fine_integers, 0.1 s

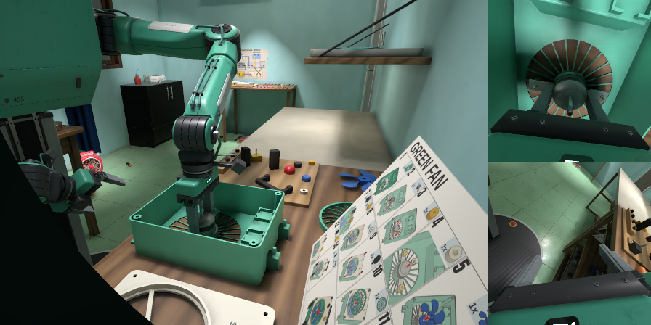R 268 -4 792, -13 81 -57, 60 52 61, 110. L 582 18 795, 0 -1 -100, 15 -99 1, 59. Base. Camera 922 -406 1153, -44 82 -37, 88 47 -1
26777,-377,79222,-7008,-23698,-11684,11000,58201,1772,79482,31230,2376,46,5893,0,0,0

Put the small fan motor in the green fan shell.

26792,-380,79208,-7013,-23701,-11673,11000,58218,1701,78987,31241,2372,45,4899,-3,-1,-1
